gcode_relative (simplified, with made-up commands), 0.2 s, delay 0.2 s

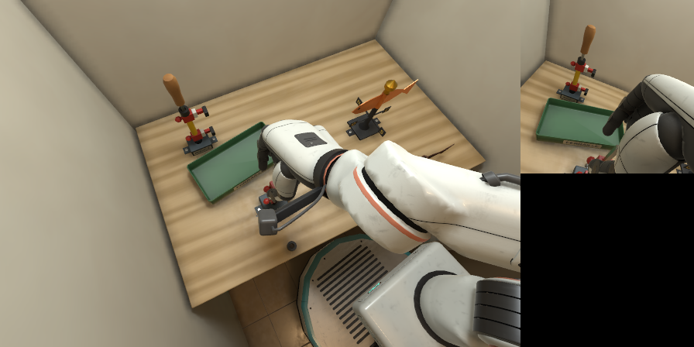R 522 223 248, 10 20 -98, 95 -31 3, 24, tips 21 35 176, 21 98 178, 9 62 96, -14 59 87, -31 57 78. Base. Camera 376 336 711, 32 -21 -92, -57 -82 -1

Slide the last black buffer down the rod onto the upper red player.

G91 G1 X-21.8 Y14.0 Z-20.1 A1.0 B-1.0 C-5.8 S25.2
M100 (middle) -1.0 -0.4 1.7
M100 (little) 0.9 -1.0 1.5
